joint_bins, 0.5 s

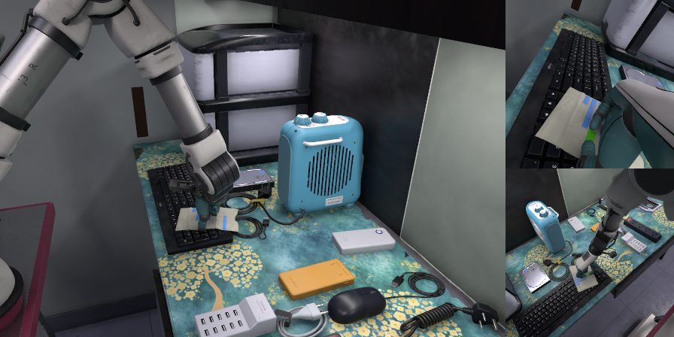R joints -28 38 -21 123 87 50 -136, 707 104 18, -14 7 -99, 29 96 3, 8, tips 17 30 106, 18 62 108, 6 43 73, -10 40 65. Camera 544 -717 567, 30 85 -43, 94 -33 1

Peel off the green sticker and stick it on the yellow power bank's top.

123 122 122 129 123 130 135 18 128 129 128 128 128 128 128 128 128 128 128 128
